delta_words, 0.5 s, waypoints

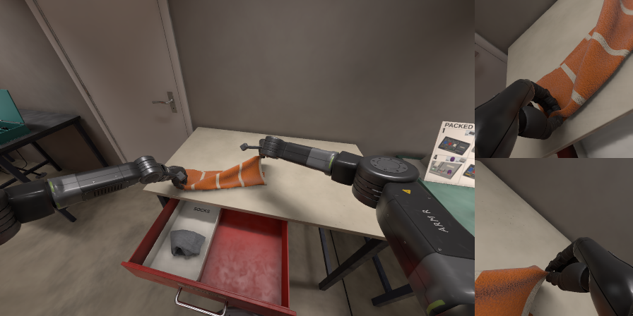R 122 485 618, 2 96 28, 8 -28 96, 0, tips 15 45 125, 22 56 127, 5 42 123, -12 47 122, -28 49 109. L -249 543 470, 1 100 1, -21 1 -98, 2, tips 18 -43 123, 22 -61 124, 8 -59 127, -12 -53 122, -28 -56 109. Base. Camera 712, 0 63 78, 100 0 0

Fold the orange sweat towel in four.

R right 9 down 26 near 25t505542474i496471486m500493495r500500500l500500500 L left 1 down 5 near 1 tipnear 1 close 2t504464477i498518492m497517492r500500500 B500500500
